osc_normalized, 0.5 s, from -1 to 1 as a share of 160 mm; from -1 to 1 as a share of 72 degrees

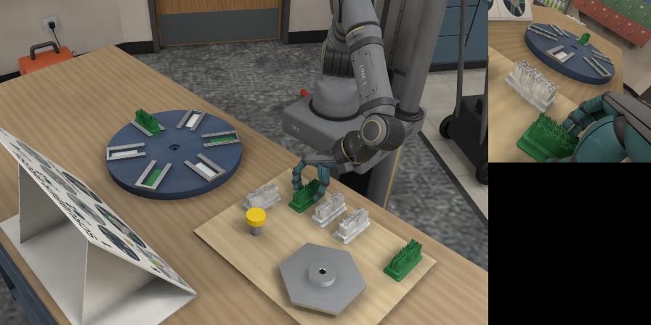R 423 203 34, 30 -1 -95, 0 -100 1, 38, tips 13 14 104, 18 65 105, 3 64 105. Base. Camera 1036 654 726, -53 -56 -63, -73 69 0

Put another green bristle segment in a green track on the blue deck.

[0.000, 0.000, 0.000, 0.000, 0.000, 0.000, 0.45, 0.005, 0.052, 0.001, 0.000, -0.062, 0.002, 0.000, -0.058, 0.004, 0.000, 0.000, 0.000]
